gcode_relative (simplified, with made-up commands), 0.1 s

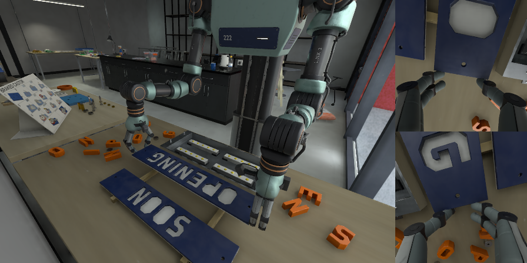R 462 -257 71, 1 -2 -100, 98 -20 1, 34, tips 0 -25 145, 12 26 147, -12 25 146. L 461 252 71, 0 1 -100, -99 -14 0, 58, tips 0 37 145, 12 -38 147, -12 -37 147. Base. Camera 828 301 479, -72 -52 -46, -60 80 3

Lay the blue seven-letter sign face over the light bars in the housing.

T1 G91 G1 X-16.4 Y0.4 Z4.0 A0.0 B0.0 C0.0 S35.9
T2 G91 G1 X-17.1 Y-0.6 Z4.0 A0.0 B0.0 C0.0 S59.4
